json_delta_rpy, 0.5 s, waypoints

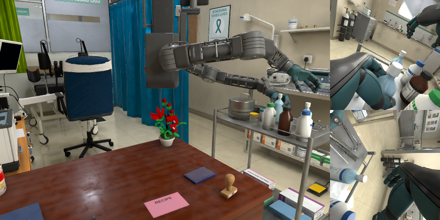R 698 -210 420, 12 -73 -67, 97 23 -8, 74, tips 15 2 124, 21 91 126, 4 91 125, -12 92 122. L 661 -46 300, -37 -77 -52, -89 45 -3, 35, tips 16 -14 124, 22 -62 125, 4 -66 125, -13 -67 121. Base. Camera -19 -1285 618, 2 97 -26, 100 -2 0

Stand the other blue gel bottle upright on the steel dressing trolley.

{"right": {"position": {"x": 0.1, "y": 0.1, "z": -0.1}, "rotation": {"roll": 0.5, "pitch": 0.0, "yaw": 0.0}, "grip": 0.78, "thumb": {"thumb_x": 0.7, "thumb_y": -0.6, "thumb_z": 0.1}, "index": {"index_x": 0.8, "index_y": 0.4, "index_z": -0.3}, "middle": {"middle_x": 0.1, "middle_y": 0.0, "middle_z": 0.0}, "ring": {"ring_x": 0.1, "ring_y": -0.3, "ring_z": 0.2}}, "left": {"position": {"x": 0.5, "y": -0.1, "z": -13.8}, "grip": 0.21, "thumb": {"thumb_x": 0.6, "thumb_y": -29.0, "thumb_z": -6.0}, "index": {"index_x": -1.4, "index_y": 14.6, "index_z": -5.2}, "middle": {"middle_x": -0.4, "middle_y": 11.7, "middle_z": -4.8}, "ring": {"ring_x": 0.5, "ring_y": 2.2, "ring_z": -0.6}}, "base": {"forward": 0.0, "left": 0.1, "turn_left": 0.0}}
